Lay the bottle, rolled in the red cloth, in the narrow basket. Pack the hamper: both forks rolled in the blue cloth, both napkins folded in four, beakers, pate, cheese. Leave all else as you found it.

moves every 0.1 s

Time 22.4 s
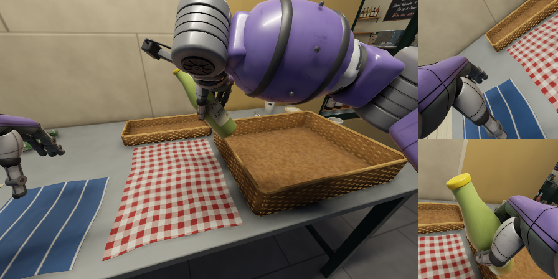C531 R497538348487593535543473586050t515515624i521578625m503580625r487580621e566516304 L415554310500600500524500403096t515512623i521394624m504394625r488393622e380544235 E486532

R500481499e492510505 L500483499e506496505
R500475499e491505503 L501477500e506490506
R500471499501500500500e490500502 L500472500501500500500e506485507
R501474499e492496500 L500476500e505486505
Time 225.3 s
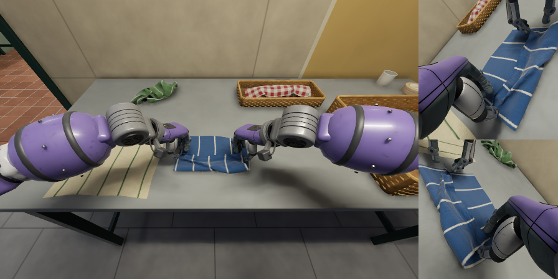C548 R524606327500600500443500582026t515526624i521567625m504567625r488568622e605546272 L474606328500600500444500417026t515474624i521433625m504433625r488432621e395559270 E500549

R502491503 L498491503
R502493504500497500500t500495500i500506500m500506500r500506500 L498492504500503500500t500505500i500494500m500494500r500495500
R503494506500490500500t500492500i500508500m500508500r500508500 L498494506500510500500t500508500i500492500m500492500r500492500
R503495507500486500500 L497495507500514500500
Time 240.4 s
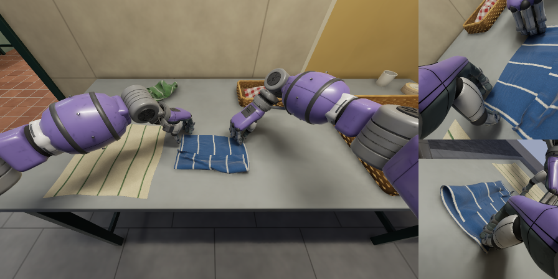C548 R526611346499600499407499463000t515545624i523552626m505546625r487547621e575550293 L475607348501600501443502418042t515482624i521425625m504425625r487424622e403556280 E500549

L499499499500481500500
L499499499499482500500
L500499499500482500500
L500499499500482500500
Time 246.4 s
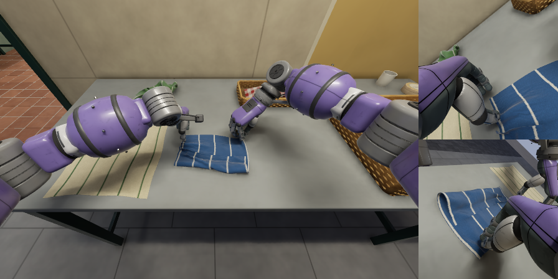C548 R526606345499600499407499463000t514540625i521550625m504551625r487551621e577548292 L476604348500600501496501400042t515482624i521424625m504425625r487424622e410560283 E500549

R498500500500502500500t500472500i502532502m500528501r499529501 L500501501500517500500
R498500500500502500500t500470499i500533500m501530500r500531499 L501500501500518500500
R499501500500502500500i499521498 L501500501500518500500
R499501501500502500500t501491499i499510498m500510499 L501501501500518500500
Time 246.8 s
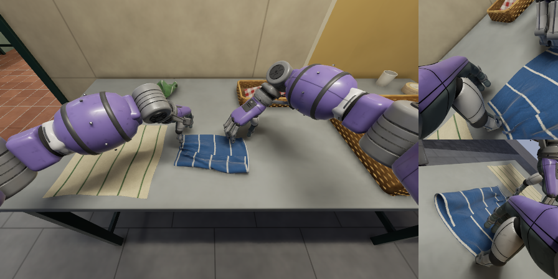C548 R526606345499600499406499466057t514511625i522583627m504582626r487583622e578548292 L476604349500600501469501405061t515491624i521415625m504415625r487415622e406558282 E500549

R499501501500502500500i499503499 L501502501500518499500
R499501500500502500500 L501501501500518499500
R499500500500502500500 L502501501500518500500
R499500500500502501500 L502501500500518500500e498492502
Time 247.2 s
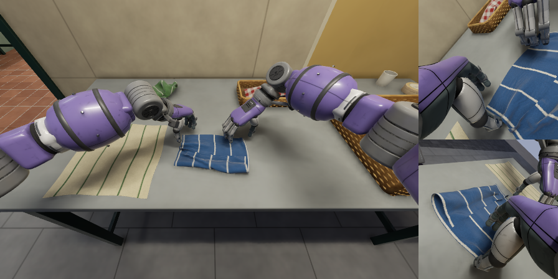C548 R525606346499600499405499469063t515508624i521586626m504585625r487586621e578548292 L477605349501600501445502416061t515491624i521415625m504415625r487415622e405556281 E500549

R499500500500502501500 L501501501500518500500
R499501500500502500500 L500501501500517500500
R498501501500502500500 L501501501500518499500
R498501500500502500500 L502500501500518499500
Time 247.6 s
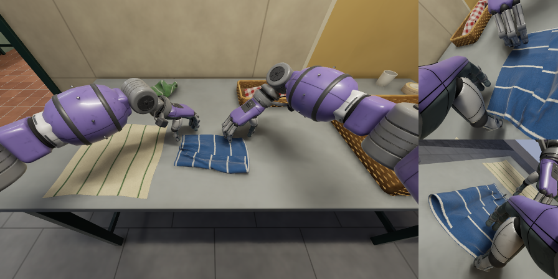C548 R525606346498600499404498472063t515508624i521586626m504585625r487586621e579549291 L477606349502600501425502434061t515491624i521415625m504415625r487414622e405554282 E500549

R499500500500502500500e502497500 L502500501500518500500
R500500500500502500500 L502501501501518500500
R499500501500502501500 L501502501501518500500
R498501500500502501500 L501502500500518500500
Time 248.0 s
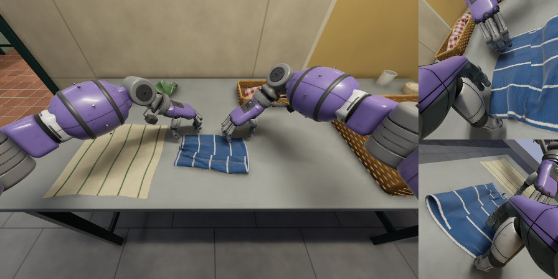C548 R524607346498600499403498475063t515508624i521586626m504585625r487586621e579548291 L478606350502600501410502457061t515491624i521415625m504415625r487414622e408555284 E500549

R498501500500502500500 L501501501500517500500
R499500500500502500500 L501501501500518500500
R499500500500502500500 L502501501500518500500
R499500501500502500500 L502501501500518500500
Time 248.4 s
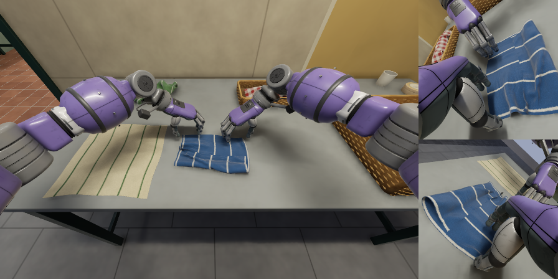C548 R523607346497600499403497478063t515508624i521586626m504585625r487586621e580548291 L479606350503600500402503482061t515491624i521415625m504415625r487414622e413556287 E500549

R499501501500502500500 L501501501500518500500
R499501500500502500500 L501501501501518500500
R499500500500502500500 L502501501501518500500
R499501500500502501500 L502502501500517500500
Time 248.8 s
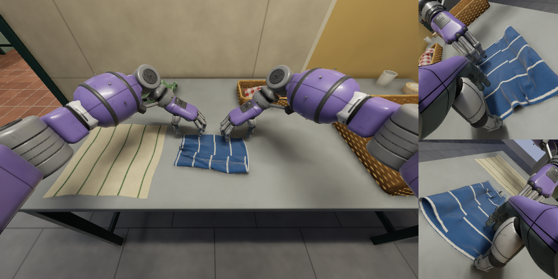C548 R523607346498600499402498481063t515508624i521586626m504585625r487586621e580548291 L479607351503600500400503509061t515491624i521415625m504415625r487414622e421555291 E500549

R499508500 L501507500500510500500
R500514500500501500500 L500513500500503501500e506501502
R499512500 L500513500e503501501
R500507500 L500508500500500500500
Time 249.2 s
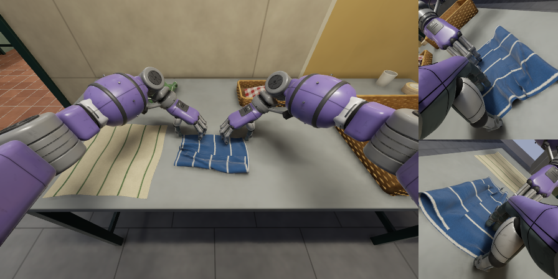C548 R523611346497600499402497482063t515508624i521586626m504585625r487586621e580551290 L480611351503600499402503518061t515491624i521415625m504415625r487414622e426555293 E500549

R500505500 L500506500
R500505500 L500505500
Rt500501500
hold
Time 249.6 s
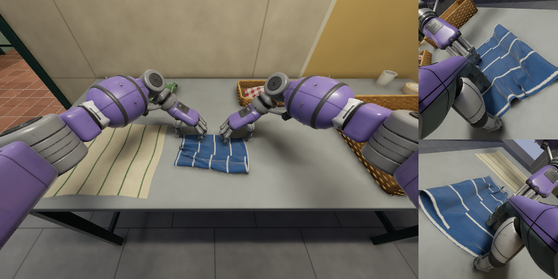C548 R523612346498600500402498483063t515508624i521586626m504585625r487586621e580551291 L480612351503600500402503518062t514492624i521415625m504415625r487414622e426556293 E500549

Lt501500500
hold
Rt500504501m500498500r500498500 Lt501497500i500503500m500502500r500502500
Rt500505501m500499500r500495500 Lt501492500i500504500
Rt500516499i500494499m500496499 Lt501482499i500509500m500504500
Rt501529496i500487499m500493499 Lt502473496i500513499m500507499
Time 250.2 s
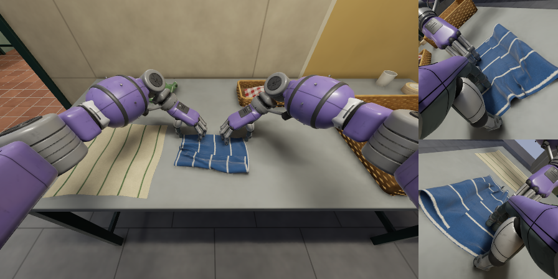C548 R523612347498600500402498483060t515509625i521584626m504583625r487582621e580551291 L480612351502600500402502518054t515487624i521419625m504417625r487416622e426556293 E500549

Rt503542489i499480497m501489498 L500503500t500502500i500498500m500500501
Rt500492500i500503500m500502500r500502500 Lt499513501m500497500
Ri500510501m500506501 Lt499520502
Ri501515501 Lt499517501m500499500
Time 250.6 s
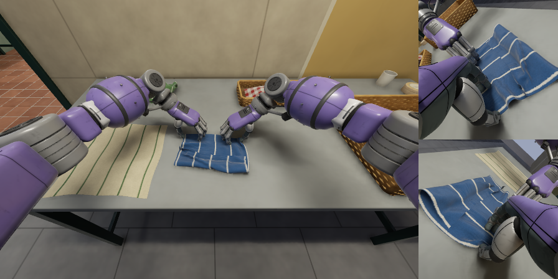C548 R523612346497600500402497482041t516524623i521578625m504580625r487582621e579551291 L480612351503600500402503518052t515485624i521418625m504417625r487416622e426556293 E500549

Rt499485501i500507500 Lt500513500
Rt499488501i500501500
Rt499489501i500498500
Rt499489501
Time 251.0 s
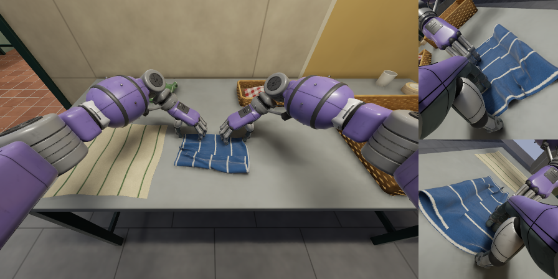C548 R522612346497600500402497483055t515514624i521584625m504583625r487583621e579551291 L480612351503600500402503518061t515494624i521418625m504417625r487416622e426556293 E500549

Rt499497500i500498500m500497500r500498500 Lt500501500i500502500m500503500r500503500
Rt500503500m500499500r500495500 Lt500495500
Rt501516498i500493499m500496499r500498500 Lt500494500m500502500
Rt502528495i500486498m500493498
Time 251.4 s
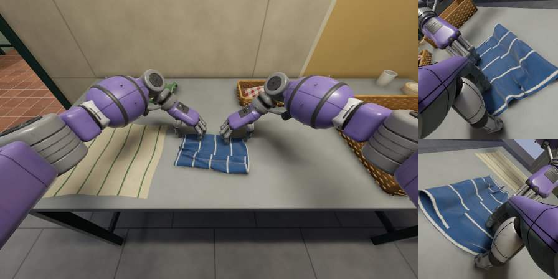C548 R523612346498600500402498483053t515512624i521580625m504581625r487579621e580551291 L480612351502600500402502518059t515494624i521419625m504420625r487419622e426556293 E500549

Rt502532493i500484498m500492498 Lt500494500
Rt499491501i500505501m500502501 Lt500494500
Rt498478504i500511502 Lt500494500
Rt499478504i500514502 Lt500498500r500501500
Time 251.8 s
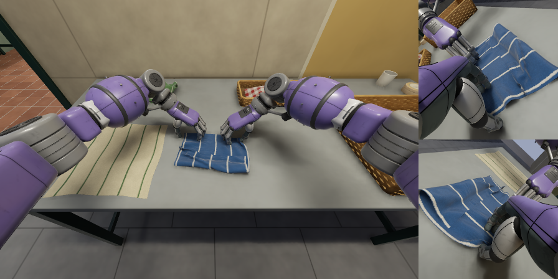C548 R523612346497600500402497482037t515525623i521577625m504578625r487580621e580551290 L479612351502600500402502518057t515492624i521419625m504420625r487419622e426556293 E500549

Rt499486501i500506500 Lt500491500i500505500m500503500r500506500
Rt500488501i500501500 Lt501481499i500510499m500506499r500506500
Rt500488501i500498500 Lt502472496i500514498m500507498r500498500
Rt500489501 Lt500499500i500496500m500497500
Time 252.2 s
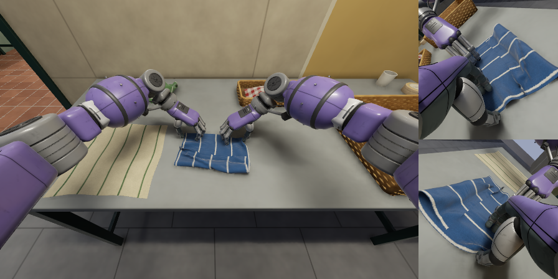C548 R522612346497600500402497482050t515516624i521581626m504580625r487580621e580551291 L480612351502600500402502518034t516477623i521429624m504425624r487423622e426556293 E500549

Rt499490501 Lt499510501i500491501r500496500
Rt499491500 Lt499517502
Lt499514501
Lt499512501
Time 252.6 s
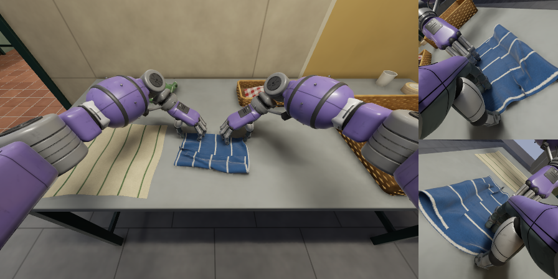C548 R522612346497600500402497482054t515511624i521580626m504580625r487580621e579551291 L480612351503600500402503518049t515484624i521421625m504420625r487420622e426556293 E500549

Rt500499500i500497500m500498500r500498500 Lt499503500i500502500m500502500r500502500
Rt500504500 Lt500494500m500501500
Rt500505500 Lt501482498i500508499m500504499r500502500
Rt500506500 Lt502472495i500513498m500506499
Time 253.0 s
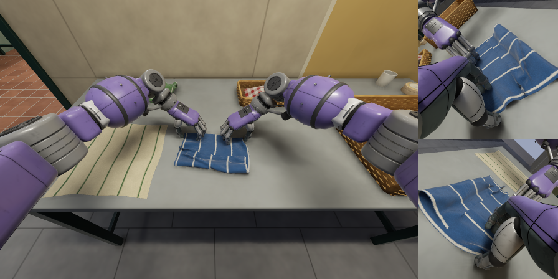C548 R523612346498600500402498483052t515511624i521578626m504578625r487579621e580551291 L480612351502600500402502518045t515483624i521424625m504422625r488421622e426556293 E500549

Rt501509500i500495500m500498500 Lt502473494i500513498m500507499
Rt501519498i500490498m500495499 Lt499512502i500494501m500498501
Rt502529495i500486497m500492498 Li500489502
Rt500501500i500505500m500502500 Lt499520503i500489501m500494501
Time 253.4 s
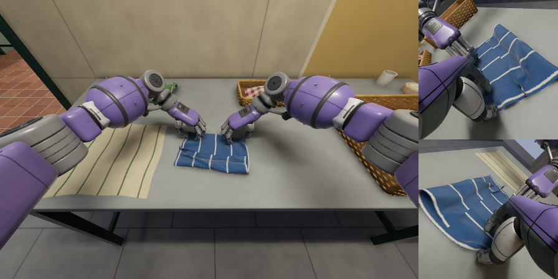C548 R523612346498600500402498483030t516526623i521567624m504573624r487579621e579551291 L480612351503600500402503518033t515474624i521426625m504424625r488422622e426556293 E500549

Lt500513501i500496500m500498500
Rt499482503 Lt500511500i500499500
Rt499484502 Lm500501500
Rt499485501 Lt500508500
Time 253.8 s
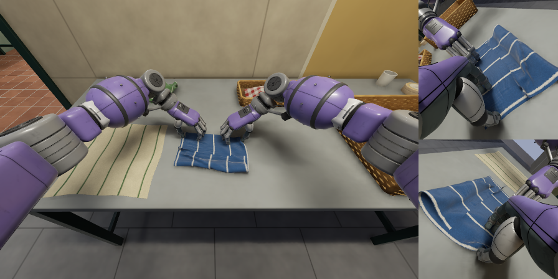C548 R522612346497600500402497482042t516521624i521577625m504577625r487579621e580551291 L480612351503600500402503518047t515484624i521422625m504422625r488422622e426556293 E500549

Rt499494500i500498500m500498500r500497500 Lt500500501i500503500m500502500r500503500
Rt500504500m500499500r500494500 Lt500495500m500501500r500506500
Rt500515498i500494499m500497499 Lt501481498i500509499m500504499
Rt501525495i500489498m500495499 Lt502468492i500516497m500508498r500504500
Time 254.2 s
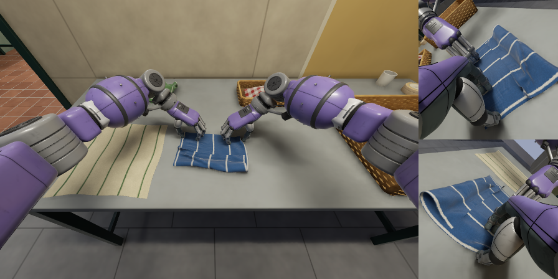C548 R523612346498600500402498483041t515519624i521574625m504576625r487574621e580551291 L480612351503600500402503518039t515480624i521427625m504424625r488427622e426556293 E500549

Rt502526494i500489498m500494499 Lt503469491i500516496m500510498r500503500
Rt502521494i500489498m500493499r500497500 Lt499511502i500495501m500501501r500499500
Rt500505499i500495500m500495500r500495500 Lt498522506m500497502r500499500
Rt499495503i500499501r500494500 Lm500495502
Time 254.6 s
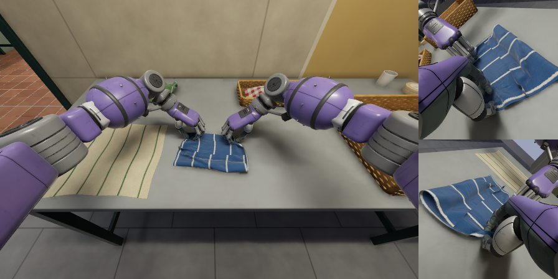C548 R523612346497600500402497482005t517546618i521562623m504569623r487571621e580551290 L480613351503600500402503518017t516465621i521434624m504430624r488428622e426556293 E500549

Rt499491504i500502501m500499501r500494500 Lt500510502
Rt499493503 Lt500504501i500502500m500502500r500502500
Rt499493502i500503501r500499500 Lt500495500i500503500r500506500
Rt499490502i500505501m500501501r500503500 Lt501486498i500508499m500505499r500505500
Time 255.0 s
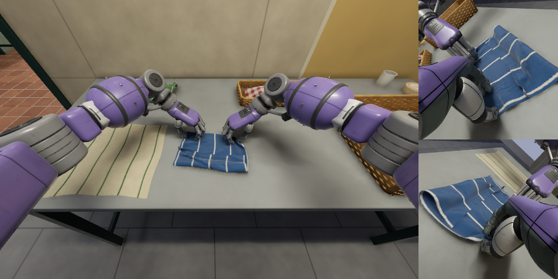C548 R523612346497600500402497482012t516538622i521563624m504567624r487565621e579551290 L480612351503600500402503518030t515474624i521430625m504429625r488430622e426556293 E500549

Rt499487502i500507501m500502501r500505500 Lt502478494i500511497m500506498
Rt499487502i500506501 Lt502485496i500509498r500503500
Rt499487502i500504501m500502501r500503500 Lt500496500i500503500m500503500r500504500
Rt500493502i500500501m500499501r500499500 Lt499505502i500499501
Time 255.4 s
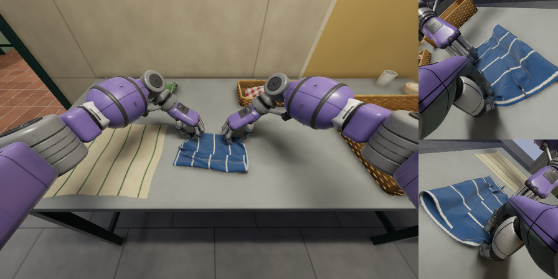C548 R522612346497600500402497482025t515530623i521569625m504569625r487570621e580551290 L480613351503600500402503518004t517456620i521440623m504434624r488435622e426556293 E500549

Rt500500501i500499500m500499500r500495500 Lt499508503i500497501m500500501r500501500
Rt501512497i500493498m500496498 Lt499511503i500495501m500499501r500498500
Rt502522493i500487496m500493497 Lt499512503i500495502m500498501r500496500
Lt499512502i500496501
